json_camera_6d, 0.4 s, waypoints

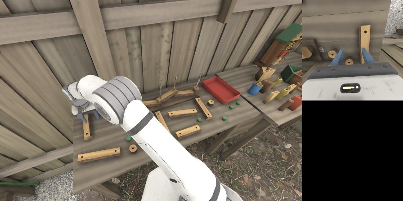R -347 106 743, 1 67 74, -92 30 -26, 58. Base. Head 16 48. Camera 713, 0 -67 -74
{"arm": {"position": [-0.347, 0.106, 0.743], "rotation": [0.398, 0.679, -0.617, -0.917, 0.302, -0.260], "gripper": 0.058}, "base": [0.000, 0.000, 0.000], "head": [0.276, 0.838]}

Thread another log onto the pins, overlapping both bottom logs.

{"arm": {"position": [-0.402, 0.110, 0.753], "rotation": [0.403, 0.681, -0.612, -0.915, 0.299, -0.271], "gripper": 0.058}, "base": [0.000, 0.000, 0.000], "head": [0.274, 0.838]}
